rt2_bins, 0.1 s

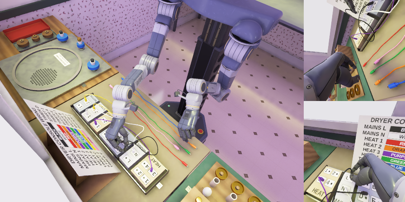R 671 122 123, -1 58 -81, 100 0 -1, 1, tips 15 35 124, 16 57 126, 7 45 64, -10 43 57, -22 41 51. L 415 277 116, -1 51 -86, -100 -6 -3, 12, tips 14 -28 124, 15 -66 126, 7 -44 74, -10 -40 66, -21 -39 60. Base. Camera 883 437 920, -47 -41 -78, -71 70 7

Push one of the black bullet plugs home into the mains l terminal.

0 128 130 123 128 128 132 255 128 128 128 129 127 127 128 128 128 128 128 128 128 128 128 119 132 118 143 128 130 224 128 128 128 128 128 128 128 128 128 128 128 128 128 128 128 128 128 128
